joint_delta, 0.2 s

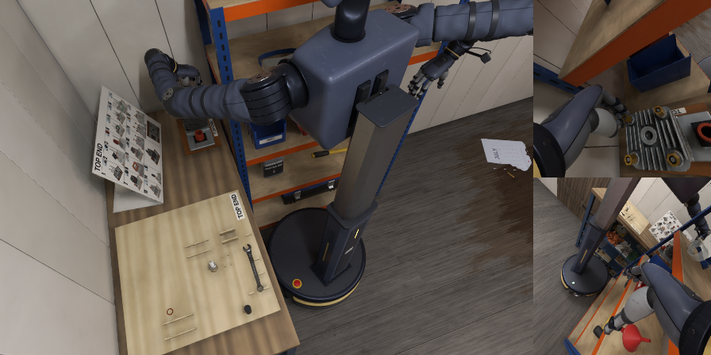R joints 72 143 -118 115 124 -70 -132, 18 -466 242, 0 0 -100, 13 99 0, 96, tips 15 -12 123, 21 106 124, 4 106 125, -13 107 122, -28 104 102. L joints 61 27 -59 44 98 -77 -85, 628 205 187, 0 -1 -100, 0 100 -1, 0, tips 6 -44 121, 22 -54 127, 6 -51 124, -10 -43 56, -22 -42 51. Torso joints 930. Base. Camera -430 559 1135, 47 -30 -83, -58 -81 -4

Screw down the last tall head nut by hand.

R498505501506498502500500t500500500i500500500m500500500r500500500 L539442491372499413350500t510488496i498514495m499507496r500500500l500500500
